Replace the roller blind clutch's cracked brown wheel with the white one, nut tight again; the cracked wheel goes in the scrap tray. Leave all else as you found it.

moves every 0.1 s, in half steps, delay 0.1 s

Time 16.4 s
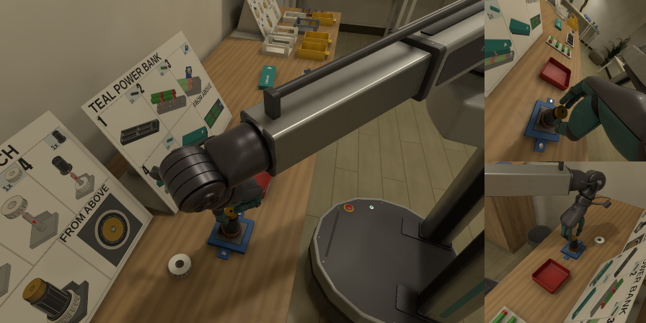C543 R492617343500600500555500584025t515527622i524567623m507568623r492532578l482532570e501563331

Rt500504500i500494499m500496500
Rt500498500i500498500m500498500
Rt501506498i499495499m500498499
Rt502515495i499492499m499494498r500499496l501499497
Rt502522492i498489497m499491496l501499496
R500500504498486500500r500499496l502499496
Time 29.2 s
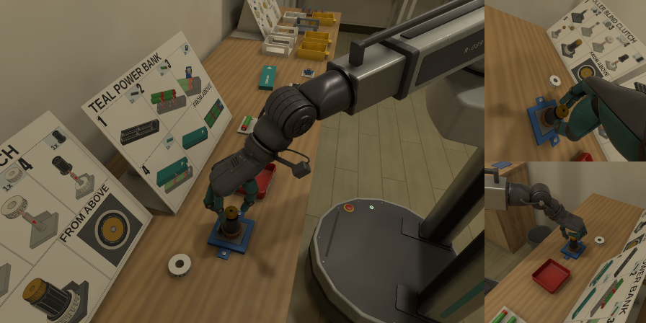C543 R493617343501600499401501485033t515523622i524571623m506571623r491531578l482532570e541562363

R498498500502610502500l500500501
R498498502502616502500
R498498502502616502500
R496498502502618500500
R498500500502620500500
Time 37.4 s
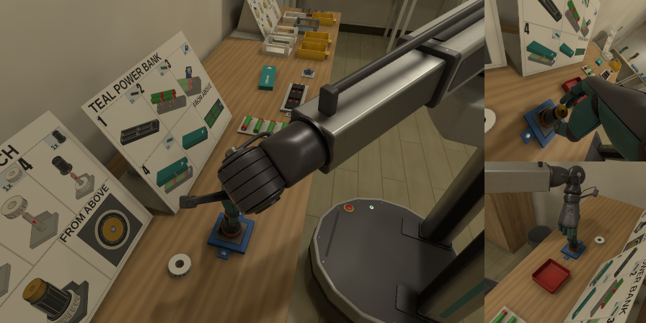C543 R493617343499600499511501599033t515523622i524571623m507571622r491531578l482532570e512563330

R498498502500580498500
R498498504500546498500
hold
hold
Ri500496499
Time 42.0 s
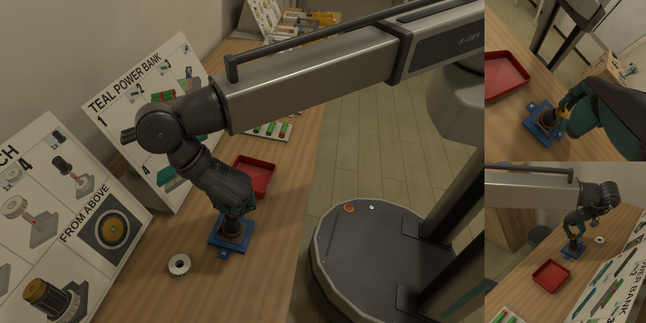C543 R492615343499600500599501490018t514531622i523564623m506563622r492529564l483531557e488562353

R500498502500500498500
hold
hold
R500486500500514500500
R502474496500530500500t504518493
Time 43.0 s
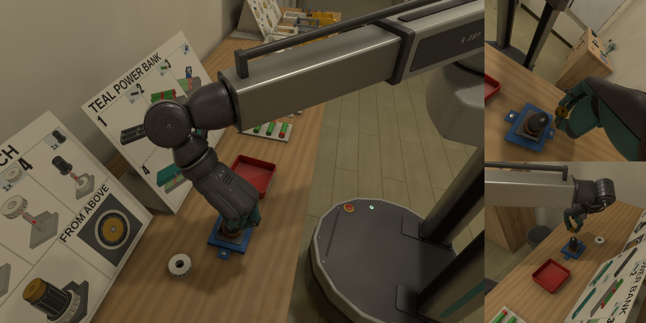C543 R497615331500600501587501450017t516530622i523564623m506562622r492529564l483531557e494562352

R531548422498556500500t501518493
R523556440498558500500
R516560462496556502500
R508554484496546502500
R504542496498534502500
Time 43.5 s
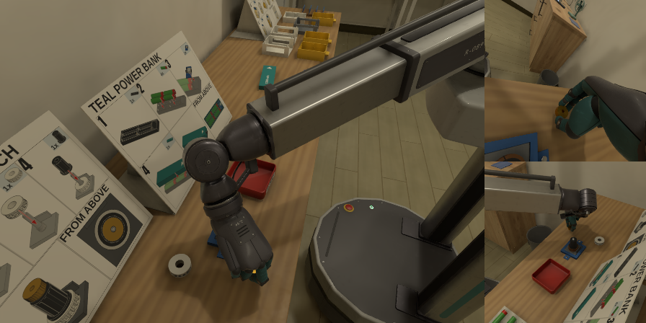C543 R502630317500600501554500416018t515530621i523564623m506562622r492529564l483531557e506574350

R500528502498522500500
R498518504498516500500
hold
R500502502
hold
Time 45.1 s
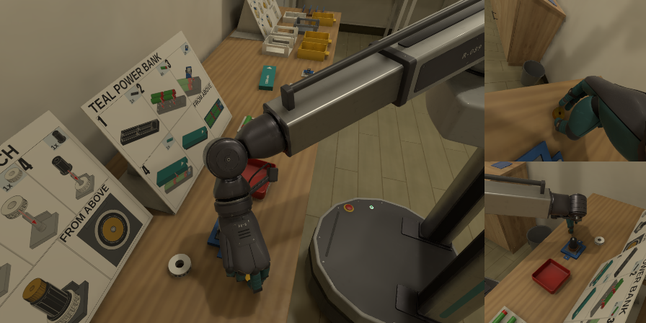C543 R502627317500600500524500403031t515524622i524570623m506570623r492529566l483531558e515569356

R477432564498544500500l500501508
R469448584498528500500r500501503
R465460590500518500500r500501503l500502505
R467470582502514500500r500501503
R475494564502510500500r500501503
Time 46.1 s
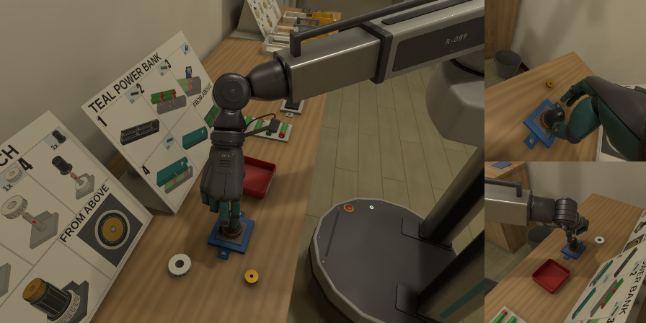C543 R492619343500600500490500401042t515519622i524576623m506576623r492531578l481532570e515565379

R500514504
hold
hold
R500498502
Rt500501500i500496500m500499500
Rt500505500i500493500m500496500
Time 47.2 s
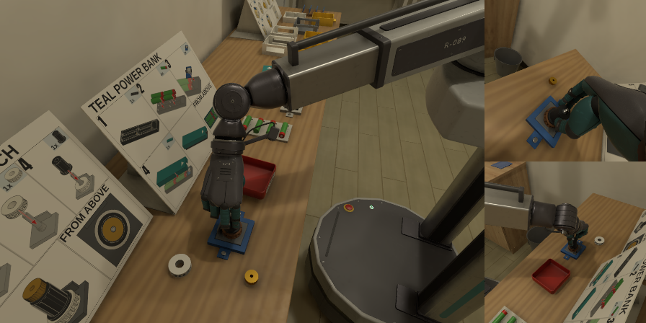C543 R493622343500600500490500401023t515527623i524565623m506566623r492531578l481532571e515567379

Rt501507497i499495499m500499498r500499496l502499497
R500498502t501509497i499493499m500496498l502499496
R500482502t501506498i499495499m500497499r500499496l502499496
R498466502t501508498i499493499m500496499r500499496l502499496
R498452502r500499496l501499496
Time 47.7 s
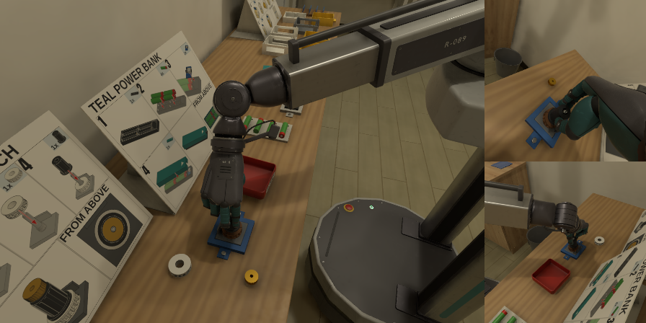C543 R493618343500600500490500401022t515528621i524564623m506566622r492530574l483531565e515564379

R500446502r500499496l501499496
R500442500m500498500r500499496l501500497
R498448494r500499496l501500497
R492468476500498500500r500499496
R487492454500496500500r500499496l500501498
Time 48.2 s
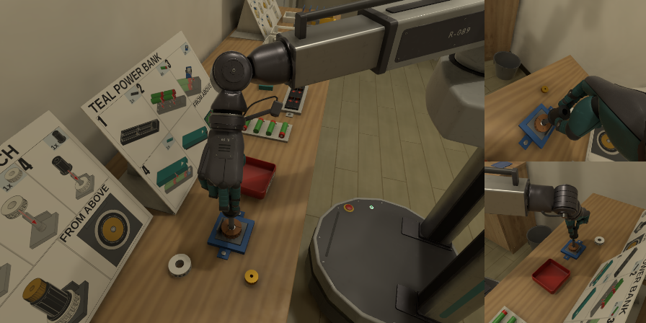C543 R492606341500600500490500400022t515527622i524563623m507566623r492529568l484530559e515553377

R481516430500492500500
R477530414500488500500r500500497l500501499
R475540408498486500500t502510497m500497499l500501499
R477546414498488500500t502511497i499494499m499496499r499500497
R483558438498492500500t502513496i499493498m499496498r499501498
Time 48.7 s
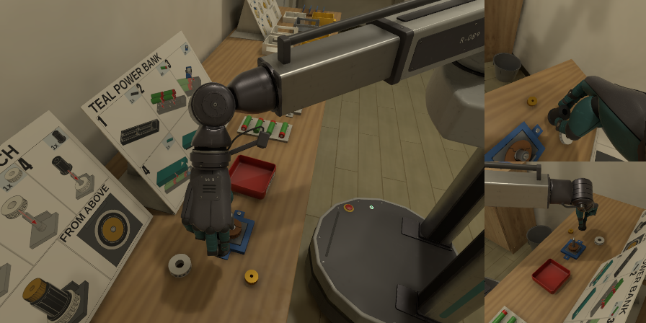C543 R487614319500600501500501400022t515528622i524563623m506566623r492528565l483531557e505560357

R492564464i499492498m500496498r500501498
R496558486t502514496i498491498m500495498
R500544496
R500530502
R500518504
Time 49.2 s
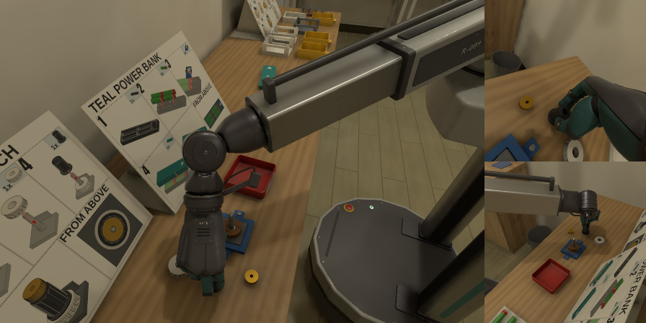C543 R485627314500600500502500400021t515528621i524564623m506566622r492529564l483531557e503572353

R500508504
hold
hold
R498500502500502500500t501507498i499495499m500497499
R498500502500504500500t500499500i501500500m501500500r500500501
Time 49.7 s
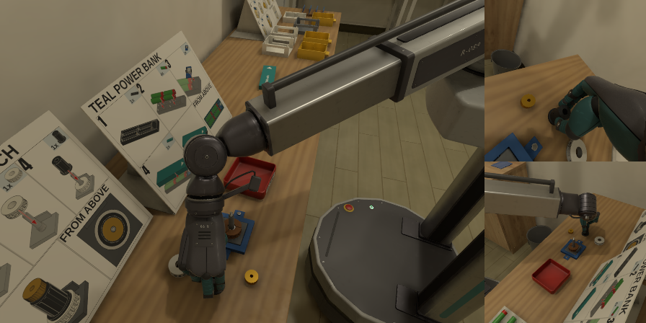C543 R485628314500600500501500400021t515528621i524564623m506566622r492529564l483531557e503573353

R500500502500504500500i500501500m500501500r500500501
Rr500500499
R500496502500498500500t500500499i499501500m499501500r500500499
R498488502500494500500t500499500i500501500m500502500
R498472502t500495500i500505500m500505500r500500501
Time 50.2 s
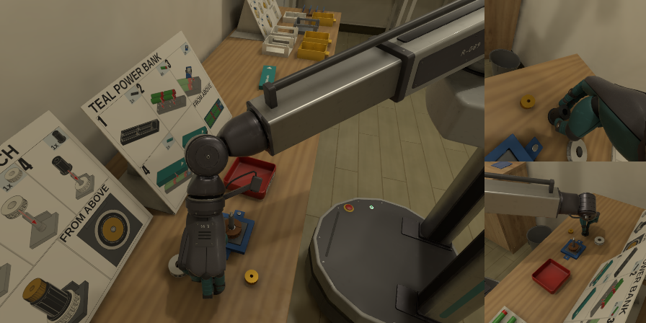C543 R485627314500600500501500400026t515526621i524566623m506568622r493529565l483531557e504572353

R500454504t500492500i500511499m500509500r499500503l499501504
R502434512t500490501i500513500m500511501r499501509l499500506
R504426524500502500500t500489501i500512500m500512501l500500510
R511442552500506500500t500490500i500510500m500511500r500501507l500501507
R517464580500510500500m500506500r500502505l500501506
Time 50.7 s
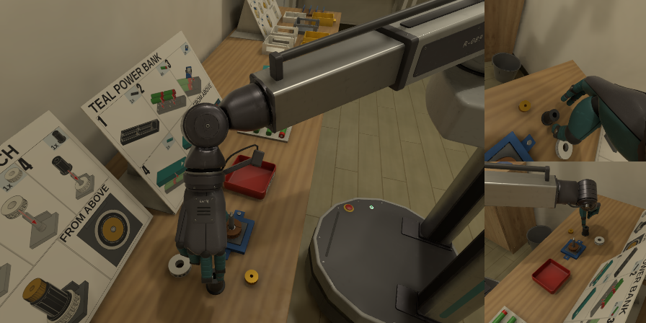C543 R487613319499600500500500400055t515512622i524582623m506583623r492530574l482532566e506559357

R521480598500514498500t500497500r500501503l500501502
R523492598500514498500l500500502
R519508582500516500500r500500501l500500503
R513524560500520500500
R506552534500532500500
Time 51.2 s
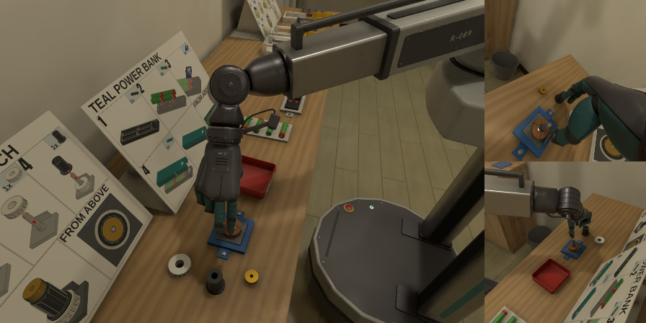C543 R492612340500600500485500401061t515509622i524585623m506586623r492531578l482532570e516559377

R502572514502542500500
R500574504502540500500
R500562500500530500500
R500544500500516500500
R500528502
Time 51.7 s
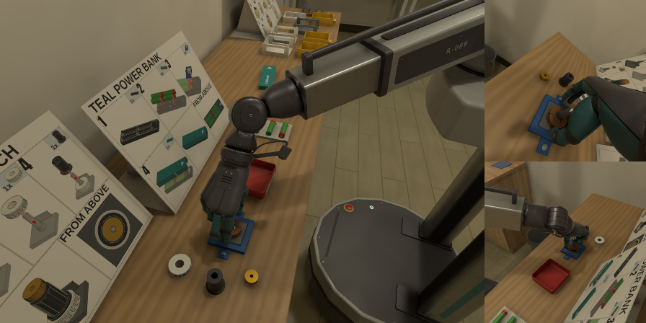C543 R492629342500600500458500409061t515509622i524585623m506586623r492531578l482532570e523572377

R500514502
R498504502
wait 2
Rt500502500i500497500m500498500
Rt500506500i500494500m500495500
Rt500509500i500491500m500492500
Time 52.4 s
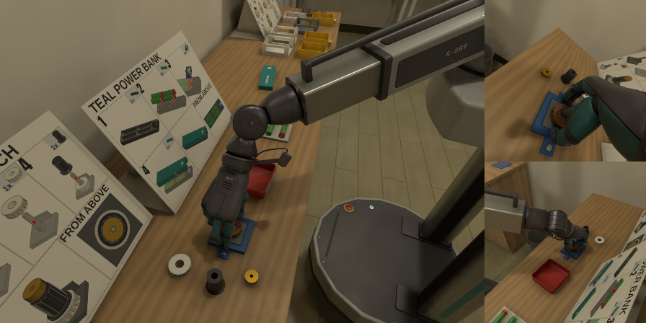C543 R492631342500600500458500409059t515510622i524584623m506585623r492531578l482532570e523574377

Rt500511500i500489500m500490500
Ri500489500m500489500
Rt500505500i500489500m500489500
Rt500496499i500501500m500500499
R500500502t501502498i499500499m500499498r500500497l501500498
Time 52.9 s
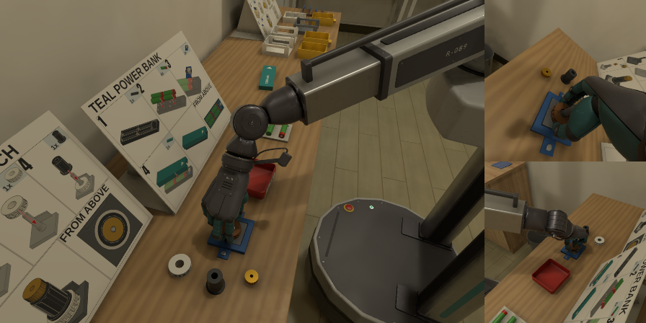C543 R492631342500600500458500409038t515518623i524570623m506572624r492531578l482532570e523574377

Rt501510497i499499499m500498498r500499496l501499496
Rt501513497i499493499m500492498r500499496l502499496
R500498502t501511498i500492499r500499496l502499496
R498488502i500491499m500491498r500499496l502500496
R498476502500498500500t500511498r500499496l501499496
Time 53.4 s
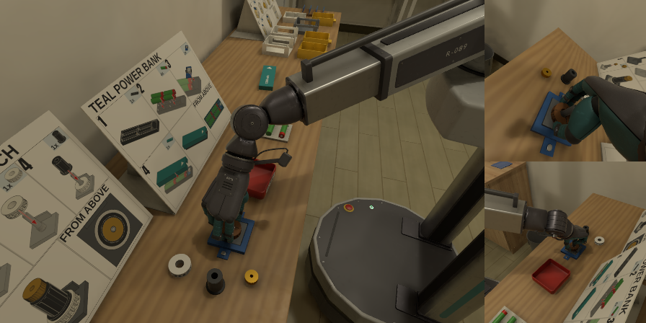C543 R492631342500600500458500409037t515519621i524570623m506571622r492530574l483531565e523573377

R500462502500490500500t500512498i499494499r500499496l501499496
R500450502500480500500r500499496l500499496
R500434502498468500500r500499496
R500424504498460500500r500499496
R504434516500466500500r500500496l500501499
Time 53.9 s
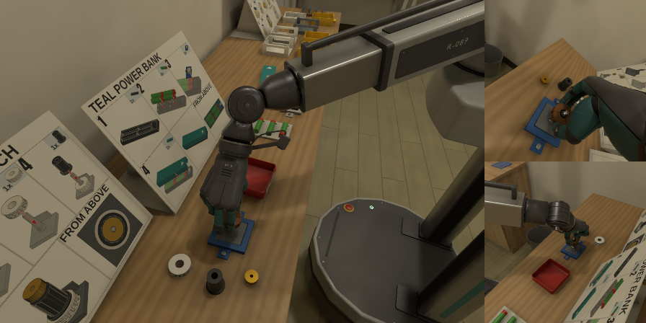C543 R492618342499600500474500403037t515518622i524569623m506570622r492528568l483530559e519561378

R508454532500478498500
R517480562500496498500
R523498586500510498500r500500497l501501499
R529508604500516498500
R529512610500518500500
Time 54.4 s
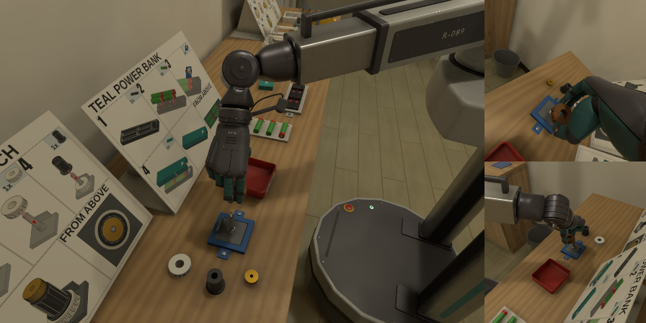C543 R496610356500600500482500402037t515518622i524569623m506570622r492529565l483531557e523557392

R529514610500518500500
R527518600500518500500
R521532580502514498500
R513544554502508498500
R506542530
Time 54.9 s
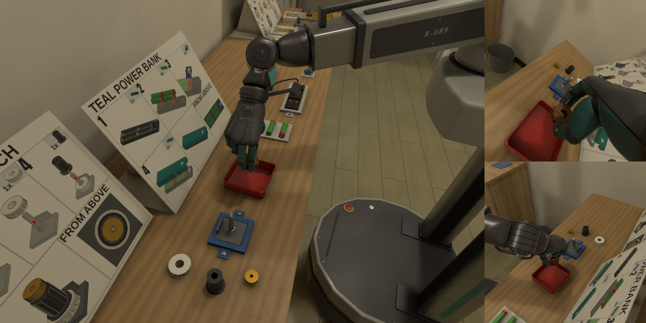C543 R503616380500600500468500405037t515518622i524569623m506570622r492528564l484531556e533562411

R502530512
R500518504
R498508502
hold
hold
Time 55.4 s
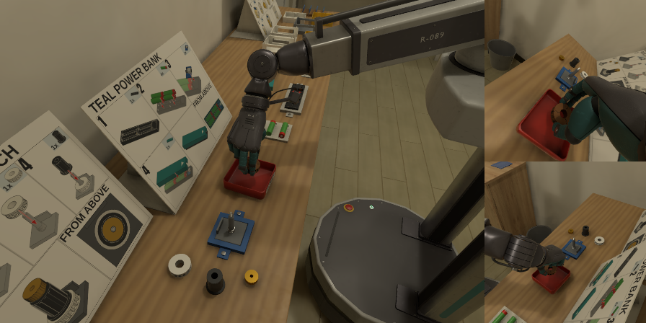C543 R504622382500600500468500405037t515518622i524569623m506570622r492528564l484531556e533566411

hold
R496516502
R492534502
R492544502
R494540502
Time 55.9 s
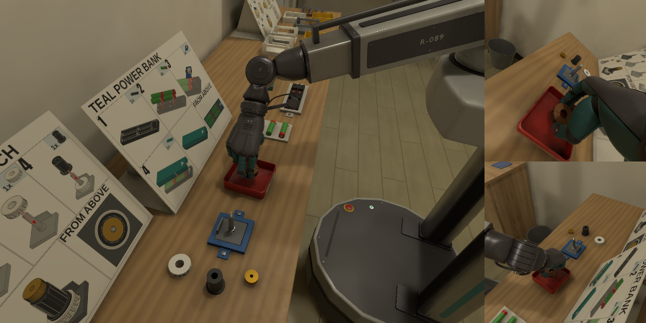C543 R503628382500600500468500405037t515518622i524569623m506570622r492528564l484531556e532571411

R498532504
R500520504
R500510502
hold
hold
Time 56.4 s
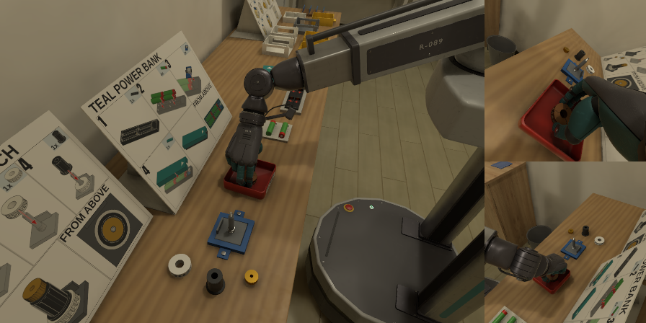C543 R502633382500600500468500405036t515518622i524569623m506570622r492528564l484531556e531575411

hold
R500500502500504500500t500507499i500497500m500497499
R500500502500506500500t501500500i500501500m500501500r500500499
Rt500499500r500500499
Rr499500500
R498496502500498500500t500499500i500501500m500501500r499500500
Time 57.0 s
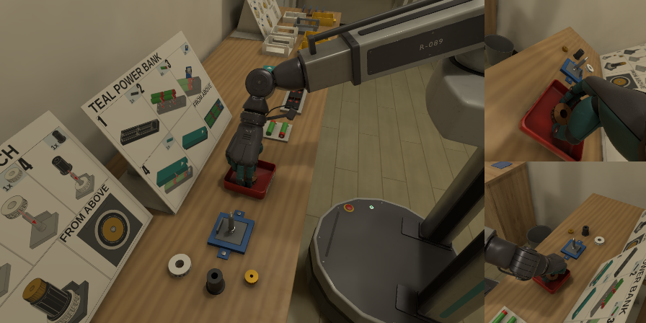C543 R502633382500600500465500406040t515516622i524570623m506572622r492528564l484531556e532575411

R498488502500494500500t500499500r500500499
R500472502t500495500i500505500m500505500r500500501l500500501
R500454502t500493500i500511500m500510500r500500503l499500502
R496428498i500511500m500510500r499502509l499500507
R492412488t500498500i500508500l499500510
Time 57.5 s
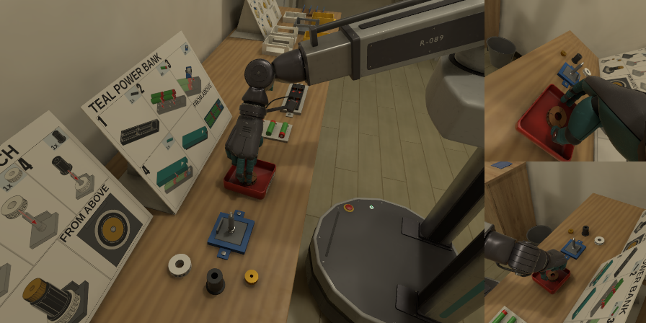C543 R502623382500600500468500405056t515510622i524580623m506581623r492529569l483531559e532567411

R480418468500498500500t500501500r499502508l500501507
R465438446500494500500r500501503l500501504
R451466423498490500500r500501503l500501502
R443486409498488500500r500501502l500501505
R439496401498486500500
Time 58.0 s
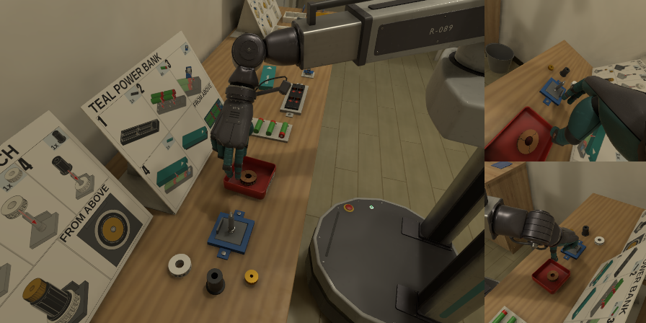C543 R493610366500600501474501404058t515511622i524584623m506584623r491531577l482532568e521556398

R437498399498486500500r500500501
R439500399498486502500
R439500399498486502500
R439502399498486500500
R439506403498488500500
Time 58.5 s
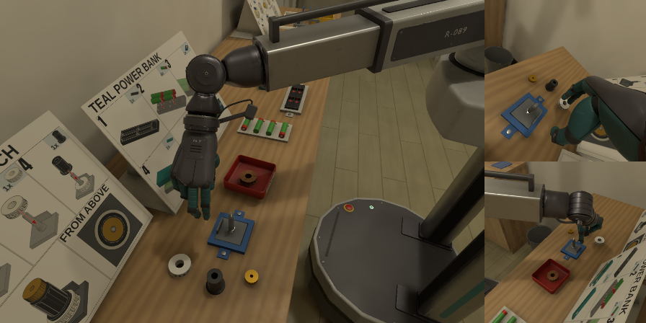C543 R477610339500600501487501401058t515511622i524584623m506584623r491532579l482532570e500556374

R447524415498490502500
R457542431498492502500
R473560456
R486566478
R494554494
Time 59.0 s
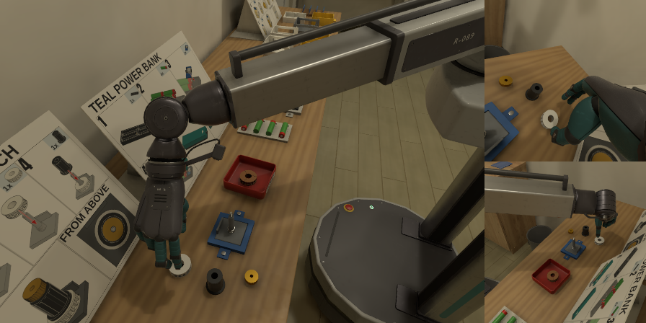C543 R467621323500600500492500400058t515511622i524584623m506584623r491532579l482532570e489567360

R498536500
R500518502500498500500
R500508502500498500500
hold
hold
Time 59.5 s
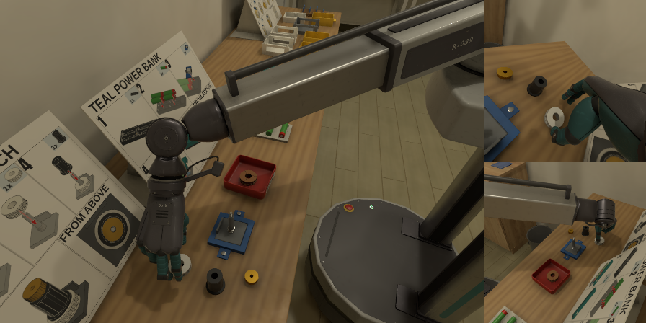C543 R467626322500600500493500400058t515511622i524584623m506584623r491532579l482532570e488571360

hold
R498510504
R498522504
R498528502
R498526502
R498522502
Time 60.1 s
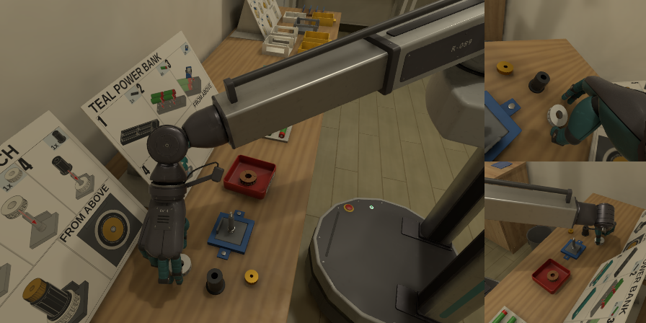C543 R467631323500600500493500400058t515511622i524584623m506584623r491532579l482532570e488576360

R498516502
R500508502
hold
R500498502
hold
hold
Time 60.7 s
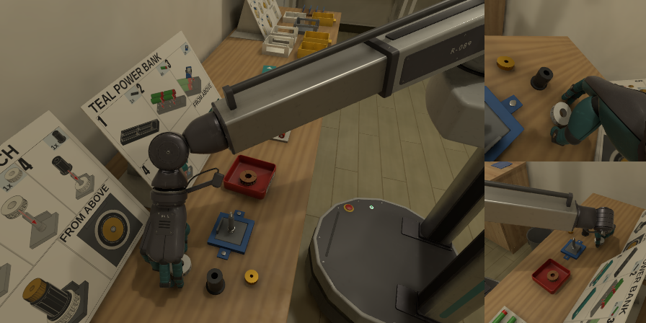C543 R467634323500600500493500400058t515511622i524584623m506584623r491532579l482532570e488578360

hold
Rt500503500i500496500m500497500
Rt500506500i500492500m500493500
Rt500509500i500489500m500490500
Rt500510500i500489500m500489500
Ri500489500m500489500
Rt500495500i499500500m500499500
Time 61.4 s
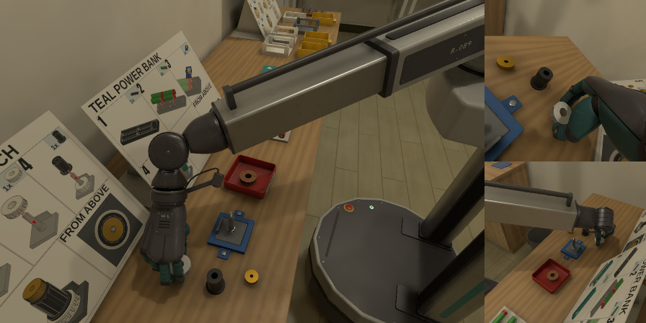C543 R467634323500600500493500400039t515519622i524572623m506573623r491532579l482532570e488578360

Rt501504498i499498499m500499499r500499498l500500499
Rt502514497i499496499m500497498r500499496l501499496
Rt502518496i499492498m500493497
Rt501515497i499491499m500492498r500499496l502499496
R500488502t501517496i499487498m500488497r500499496l502500496
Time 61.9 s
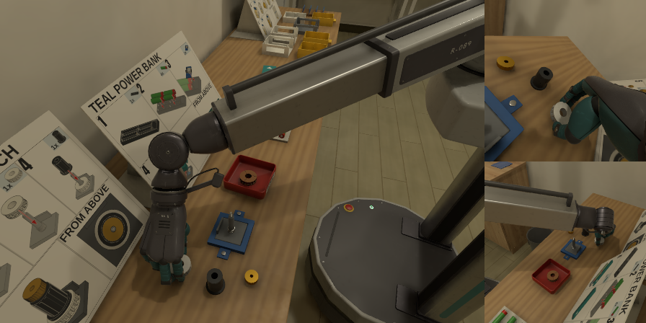C543 R467634323500600500493500400037t515519621i523572623m506572622r492531575l483531567e488578360

R500470502r500499496l501500496
R500448504t501518496r500499496l501499496
R504430506t501519495i499489498m499490497r500499496l500499496
R520424518500508500500r500499496l500500496
R544436535500518500500r500499496
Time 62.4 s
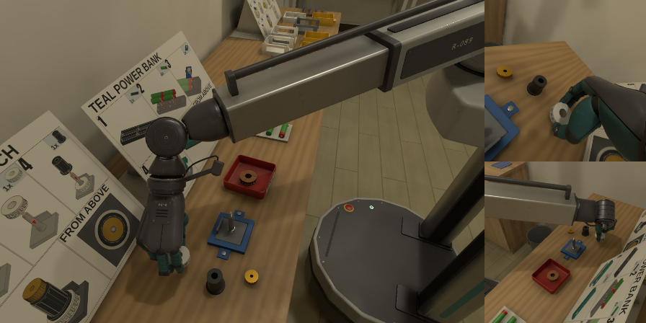C543 R467622323500600500493500400037t515518622i524570623m506570622r492529570l484530560e491566361

R567452553500528500500r500500496l500500498
R581464565500536500500r500500496
R583472565500538500500
R573480557500532500500
R553494543500522500500r500500497
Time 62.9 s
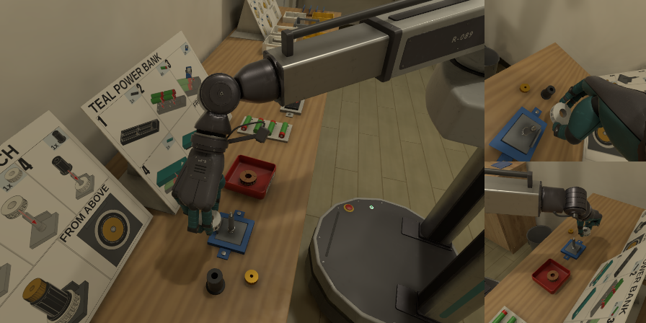C543 R486611337499600500465500406037t515518622i524570623m506570622r492528565l483531557e518557375

R532506528500512498500
R514512516
R504510508
hold
hold
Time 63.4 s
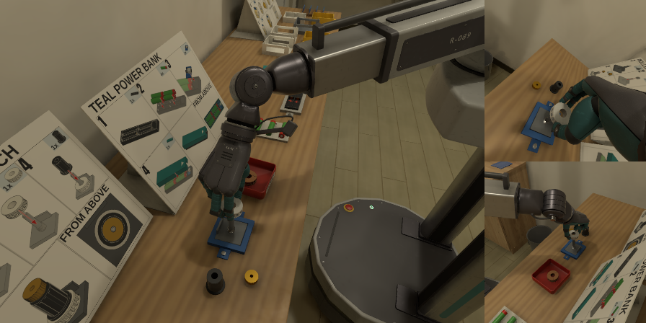C543 R492613342500600500458500409037t515518622i524570623m506570622r492528564l483531556e524559378

hold
hold
R496508500
R494518500
R496522502
R498524502
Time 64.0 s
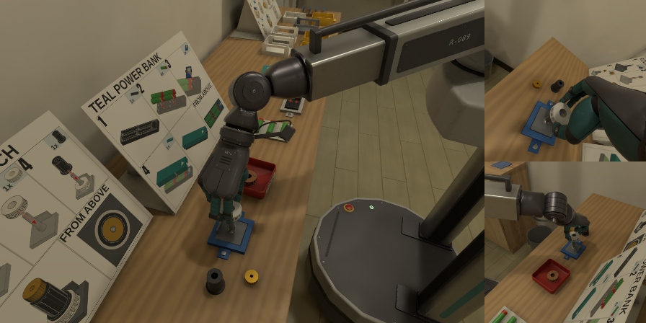C543 R492616342500600500458500409037t515518622i524570623m506570622r492528564l483531556e523561377

R500532502
R500542502
R500540502
R500532502
R500518502
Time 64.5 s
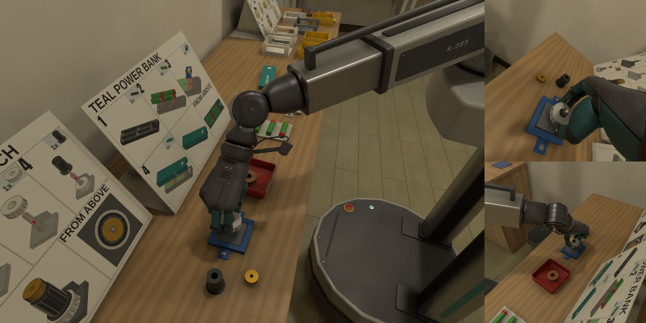C543 R492625342500600500458500409037t515518622i524570623m506570622r492528564l483531556e523569377

R498508502
hold
hold
hold
R500500500506500498500
R498504498520500492500
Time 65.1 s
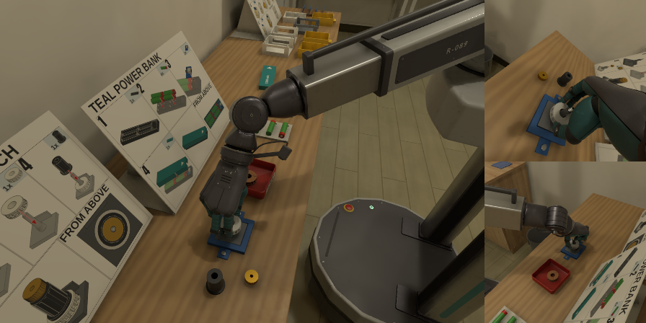C543 R492626342500600501458501409037t515518622i524570623m506570622r492528564l483531556e523570376

R496504496524500490500
R496504498516500492500
R498504502504500498500
R500504504496500502500
R502504506490500504500
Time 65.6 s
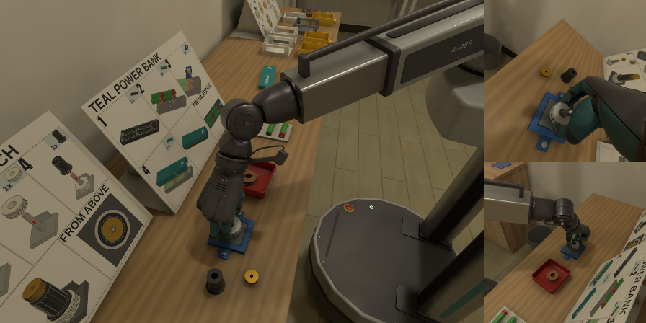C543 R491628342505599513458514410037t515518622i524570623m506570622r492528564l483531556e520569371

R502504508484500508500
R502506506482500508500
R502508506486500506500
R500510504
R498510504496500502500
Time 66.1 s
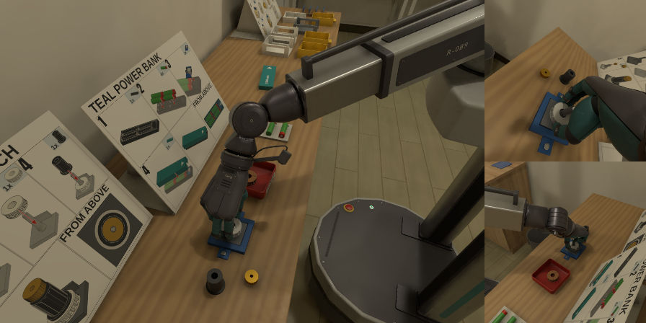C543 R492630342500600501458501409037t515518622i524570623m506570622r492528564l483531556e523573377

R498506502
hold
hold
R500500502500504498500t501510498i499494499m500496499r500500499
R500500502500506500500t501500500i500501500m500499500r500500501l499500500
